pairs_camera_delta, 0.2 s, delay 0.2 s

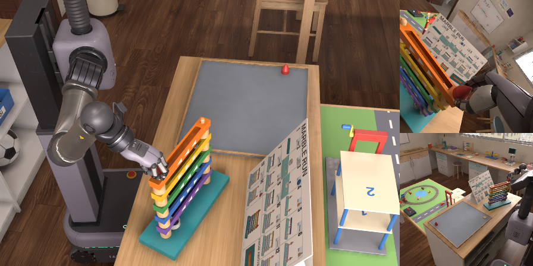R -111 93 1098, 9 65 75, 93 21 -29, 22, tips 14 24 104, 18 61 106, 4 57 106, -9 34 56. Base. Camera 1961, -3 -70 -71

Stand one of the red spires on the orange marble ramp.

position x=+1 y=+4 z=+1 grip=-15 thumb thumb_x=+2 thumb_y=+15 thumb_z=-5 index index_x=-1 index_y=-14 index_z=-3 middle middle_x=+0 middle_y=-1 middle_z=+0 | base forward=+0 left=+0 turn_left=+0.0
